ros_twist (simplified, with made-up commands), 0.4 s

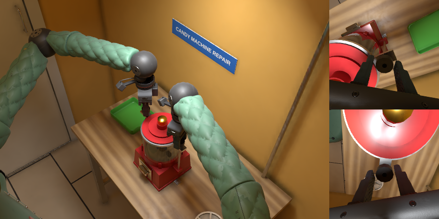R 668 -104 270, 0 0 -100, 93 36 0, 39. L 669 92 269, -1 0 -100, 60 80 0, 40. Base. Camera 206 -578 1121, 44 53 -73, 77 -63 1

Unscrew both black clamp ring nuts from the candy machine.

right_twist: {linear: {x: 0.001, y: 0.001, z: -0.001}, angular: {x: -0.01, y: -0.01, z: -0.28}}
right_gripper: {position: 0.018}
left_twist: {linear: {x: 0.000, y: 0.000, z: 0.001}, angular: {x: -0.01, y: -0.01, z: -0.28}}
left_gripper: {position: 0.019}
cmd_vel: {linear: {x: 0.000, y: 0.000}, angular: {z: 0.000}}
